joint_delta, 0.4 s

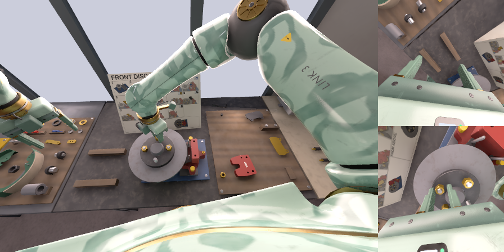R joints 112 -8 -127 86 132 -63 153, 414 54 132, -1 -1 -100, -82 -57 1, 30. L joints 102 70 -98 109 125 -106 104, 430 367 220, 0 0 -100, 53 -85 0, 89. Torso joints 378. Base. Head -12 54. Camera 124 -15 577, 57 -12 -81, -21 -98 0

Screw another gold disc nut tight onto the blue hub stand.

R466525544499464452310500 L500499500500500500500500 B500500500
